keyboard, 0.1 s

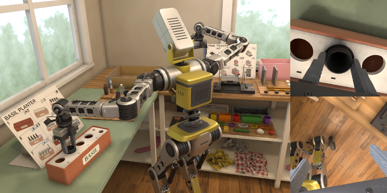R 343 466 1747, 0 100 0, 85 0 53, 110. L -385 660 1003, 0 100 0, 43 0 90, 46. Base. Camera 1583, -2 39 92, 100 6 0

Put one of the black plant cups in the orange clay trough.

L> x8
